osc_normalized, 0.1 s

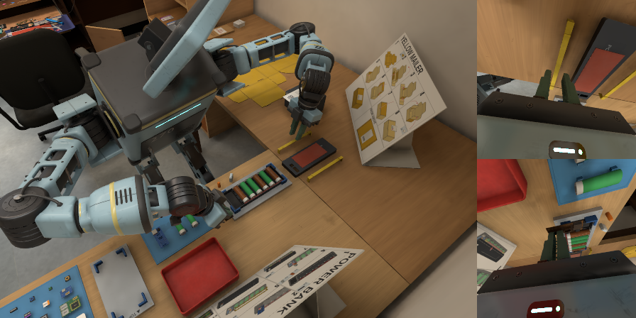R 492 -64 71, 4 50 -86, -100 9 0, 4. L 395 323 53, -3 -25 -97, 100 -9 -1, 22. Base. Camera 852 -282 802, -51 39 -77, 64 77 -4

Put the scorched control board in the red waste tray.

[0.064, -0.131, -0.004, 0.000, 0.000, 0.000, 0.84, 0.000, 0.000, 0.000, 0.000, 0.000, 0.000, 0.60, 0.000, 0.000, 0.000]
